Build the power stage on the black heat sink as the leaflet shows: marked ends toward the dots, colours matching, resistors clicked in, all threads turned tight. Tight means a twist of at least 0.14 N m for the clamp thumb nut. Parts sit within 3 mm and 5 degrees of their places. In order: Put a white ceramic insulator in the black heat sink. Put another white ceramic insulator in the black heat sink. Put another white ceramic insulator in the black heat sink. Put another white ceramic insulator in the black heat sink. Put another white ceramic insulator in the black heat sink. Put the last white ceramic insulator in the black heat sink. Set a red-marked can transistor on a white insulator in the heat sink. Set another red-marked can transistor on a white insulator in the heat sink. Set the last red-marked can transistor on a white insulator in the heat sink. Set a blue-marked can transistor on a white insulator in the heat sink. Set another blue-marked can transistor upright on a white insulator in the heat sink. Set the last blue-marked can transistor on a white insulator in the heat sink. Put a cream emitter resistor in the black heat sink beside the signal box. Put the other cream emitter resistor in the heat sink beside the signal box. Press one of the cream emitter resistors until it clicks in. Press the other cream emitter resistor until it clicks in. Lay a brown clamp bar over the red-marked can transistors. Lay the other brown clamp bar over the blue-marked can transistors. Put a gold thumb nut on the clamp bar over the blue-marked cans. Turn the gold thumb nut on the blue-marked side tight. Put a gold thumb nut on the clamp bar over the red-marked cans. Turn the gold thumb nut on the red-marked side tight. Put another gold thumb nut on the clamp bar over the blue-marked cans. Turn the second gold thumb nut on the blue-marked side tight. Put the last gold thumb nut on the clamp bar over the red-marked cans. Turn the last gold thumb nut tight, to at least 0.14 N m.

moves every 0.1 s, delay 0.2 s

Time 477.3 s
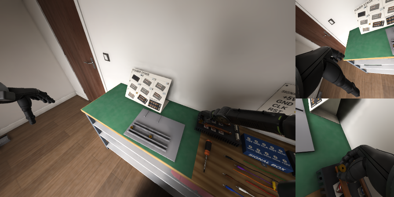C541 R597644359501600501484500599017t512522604i520551606m505551605r492533555l482532550e618555278 L406564311500600500513500401081t513510603i518411604m503410605r489410602l476412586e370544227

Rt501511498i499495498m500497498r500500498l501501498
R500499498t501514497i499493498m500495498
R499499498500504500500t501512497m500495498r500500497
R499500498499519500500t501512497i498492498m500494498l500500498e501511496
R500500499500535500500r500500498
R501499499500550500500r500500498l500500498
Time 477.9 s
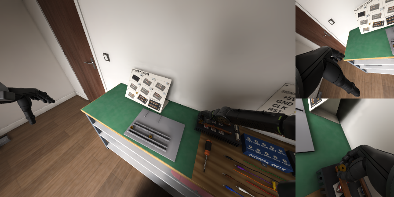C541 R596644359501600500487500599014t513525604i520551605m505552605r492534553l483533548e618556278 L406564311500600500513500401081t513510603i518411604m503410605r489410602l476412586e370544227

R501498500501559499500i499492497m499492497r500500498l500500498
R501499500502563499500e482508527
R500499500502565499500r500500498l500501498
R500499499501565499500e469505540
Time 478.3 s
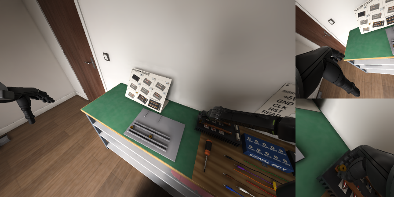C541 R596643359500600498542501591013t512525604i520550605m505552605r492533550l482533546e616560281 L406563311500600500513500401081t513510603i518411604m503410605r489410602l476412586e370544227

R500499499500565499500e464503542
R499499498500565499500i499494498m500494497r499501499l500501499e458495544
R499499498499565499500e450489547
R499499498499566499500e442484547
